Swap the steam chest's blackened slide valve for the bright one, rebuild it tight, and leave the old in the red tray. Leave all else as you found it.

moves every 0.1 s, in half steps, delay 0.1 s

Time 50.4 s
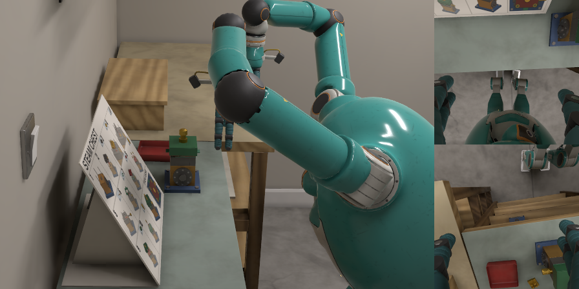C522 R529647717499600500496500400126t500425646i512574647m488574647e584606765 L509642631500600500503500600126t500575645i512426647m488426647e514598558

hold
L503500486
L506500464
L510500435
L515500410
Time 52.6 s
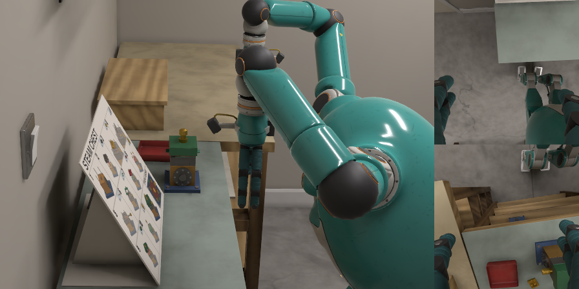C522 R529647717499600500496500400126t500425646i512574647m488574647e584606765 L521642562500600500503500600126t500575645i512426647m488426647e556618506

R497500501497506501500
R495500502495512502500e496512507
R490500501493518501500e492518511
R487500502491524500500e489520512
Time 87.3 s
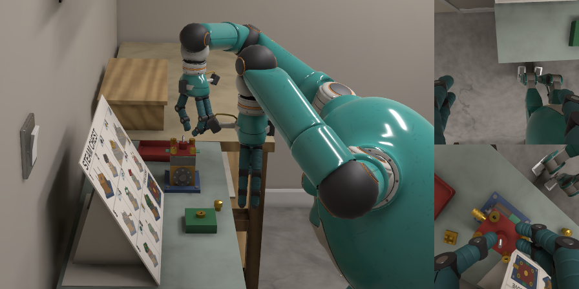C522 R491658684500600500576499435023t500479645i512519646m488519646e526617747 L521642562500600500503500600126t500575645i512426647m488426647e557618506

R499532515502482501500
R500532504502494501500
R500520500
hold
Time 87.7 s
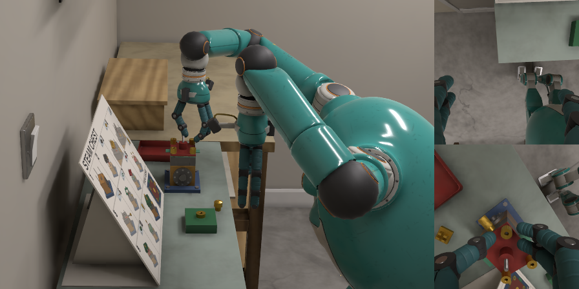C522 R490665688500600500586500449025t500478645i512521646m488521646e528621751 L521642562500600500503500600126t500575645i512426647m488426647e556618506

hold
R498502504
R493504508
R482504516
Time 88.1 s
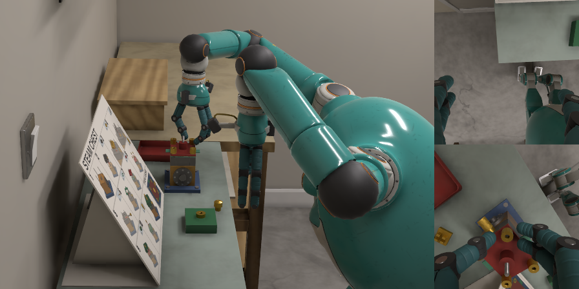C522 R490666688500600500586500449025t500478645i512521646m488521646e528621751 L521642562500600500503500600126t500575645i512426647m488426647e556618506

R476502519
R489502521
R503502524e517496514
R511502531m500492499e525494521
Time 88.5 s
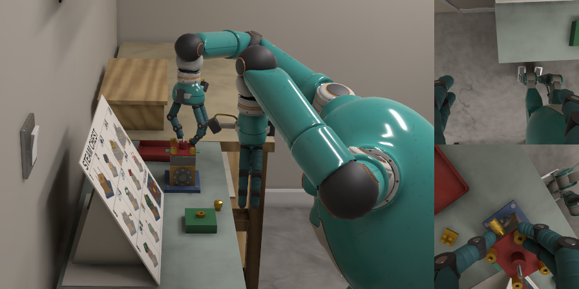C522 R487666691500600500586500449030t500478645i512521646m488529648e528622752 L521642561500600500503500600126t500575645i512426647m488426647e557618506

R517502527m500488498
R535500490m500485497
R548500449m500488497
R530500446m500498500
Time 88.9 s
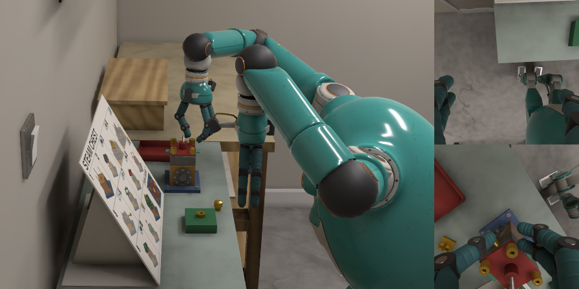C522 R494666692500600500586500449025t500478645i512521646m488519646e532621755 L520642562500600500503500600126t500575645i512426647m488426647e556618506

R500500462m500503501
R484500466
R479500468t500508498
R466500504t500511498m500502500
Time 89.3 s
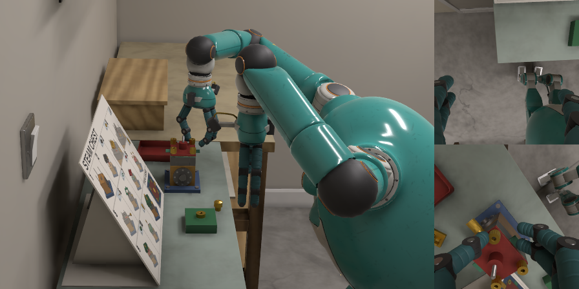C522 R493666685499600501586501448033t500470647i512521646m488519646e528620751 L520642562500600500503500600126t500575645i512426647m488426647e556618506

R454500550t500511498
R473502558t500503499e523504524
R499502540t500499500e524496520
R511502533
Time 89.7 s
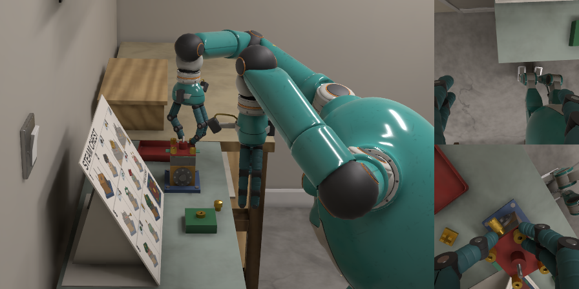C522 R487666691500600499586500449028t500481645i512522647m488529648e528622752 L521642561500600500503500600126t500575645i512426647m488426647e557618506

R517502527t500498501m500489499
R533502489m500486498
R548500449500500500500m500489498
R531498444m500498499
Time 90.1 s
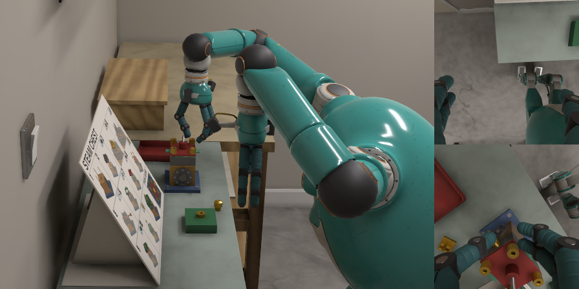C522 R493666692500600500586500449025t500478646i512521646m488520647e532621755 L520642562500600500503500600126t500575645i512426647m488426647e556618506

R502498462m500502500
R484500466t500503499
R477502467t500507498
R466502504t500511497
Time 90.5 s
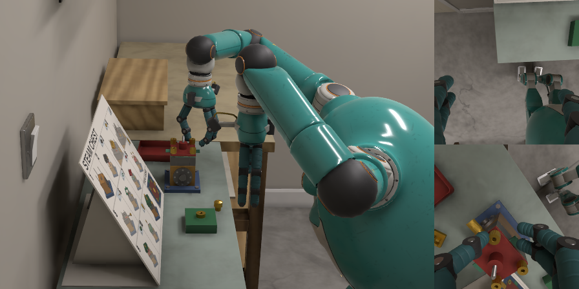C522 R493666685500600500586501448033t500470647i512521646m488520646e528620751 L520642562500600500503500600126t500575645i512426647m488426647e556618506

R454500550t500510497e514506517
R471500557t500503499e523502524
R498500538t500499501
R511502533
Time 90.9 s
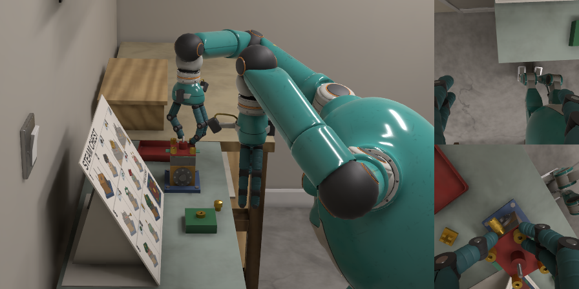C522 R487666691500600499586500449028t500480644i512522647m488528648e528621752 L521642561500600500503500600126t500575645i512426647m488426647e557618506

R519502528t500498501m500489498
R534502491m500486498
R548500449m500489498
R531500444m500498500
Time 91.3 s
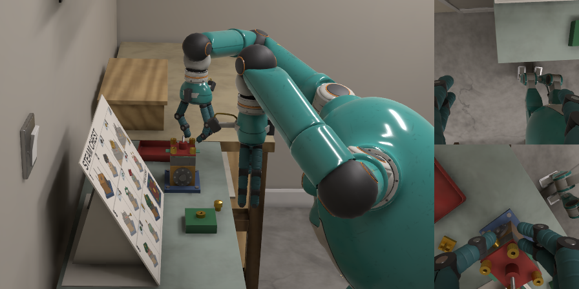C522 R493666692500600500586500449025t500478646i512521646m488520646e532621755 L521642562500600500503500600126t500575645i512426647m488426647e556618506

R500500462m500502500
R484500466
R479502468t500507498
R466502504t500511497e496502498
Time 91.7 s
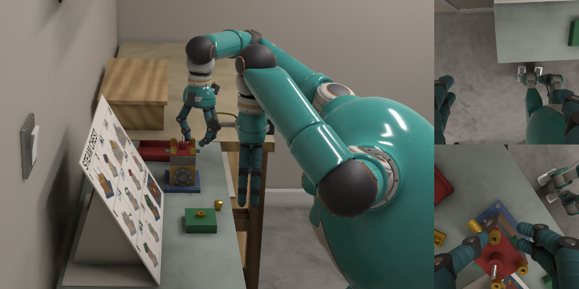C522 R493666685500600500586501448033t500470647i512521646m488520646e528621751 L520642562500600500503500600126t500575645i512426647m488426647e556618506

R455500549t500511497e515500515
R471500557t500503499e522504523
R498500538t500499501
R511502533t500497501
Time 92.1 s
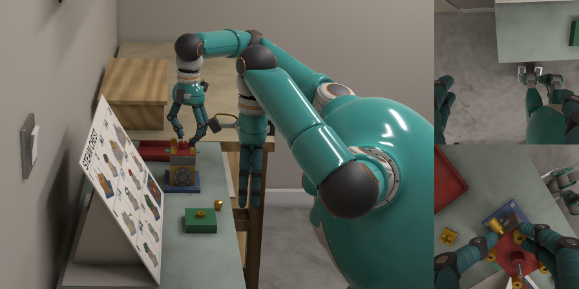C522 R487666691500600499586499449027t500481644i512522647m488528648e528621752 L521642561500600500503500600126t500575645i512426647m488426647e557618506

R519502528m500489498
R534502491m500487498
R548500449m500489498
R530500446m500498500
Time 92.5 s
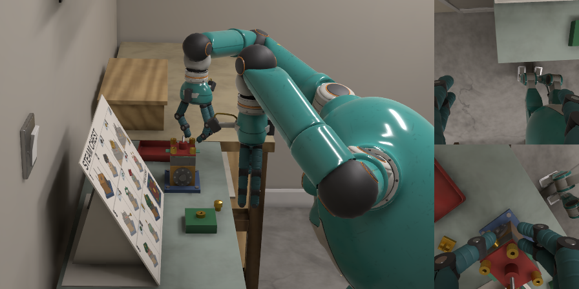C522 R494666692500600500586500449025t500478645i512521646m488520646e532621755 L521642562500600500503500600126t500575645i512426647m488426647e556618506

R499500463m500502500
R484500466
R480500466t500507499
R466500504t500511498
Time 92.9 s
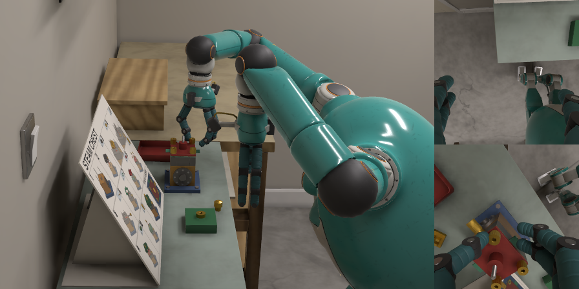C522 R494666685500600500586501448034t500470647i512521646m488520646e528621751 L520642562500600500503500600126t500575645i512426647m488426647e556618506

R454500550t500511498e516504518
R471502557t500503499
R498500538t500499500
R512502532
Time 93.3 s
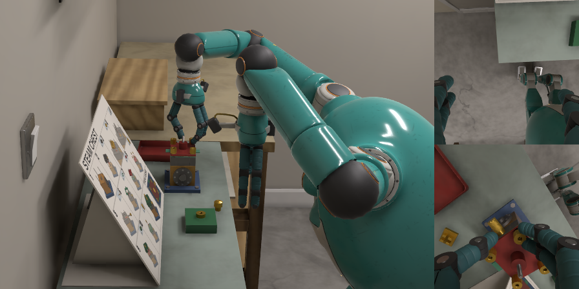C522 R487666691500600499586500449028t500480645i512522647m488529648e528621752 L521642561500600500503500600126t500575645i512426647m488426647e557618506

R515502531m500489499
R524502511m500487498
R531500480m500489498
R510500460m500497499
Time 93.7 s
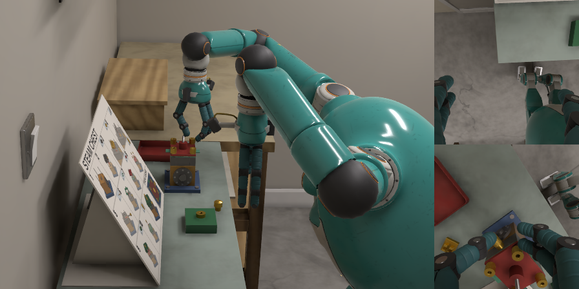C522 R492666695500600500586500449025t500479645i512521646m488520647e533621756 L521642562500600500503500600126t500575645i512426647m488426647e556618506

R486500458m500502500
R484500475
hold
R499500502
